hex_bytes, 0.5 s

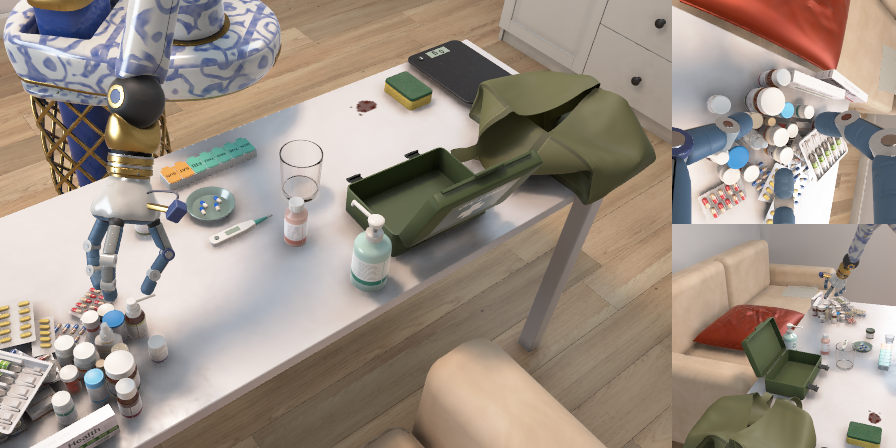R -250 767 636, -7 78 -62, -88 -34 -32, 58, tips 0 -37 146, 32 18 147, -32 18 147. Camera 926, 4 70 71, 100 -6 0

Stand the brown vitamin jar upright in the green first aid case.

77D8309498157F9865974800800800800800800800800800
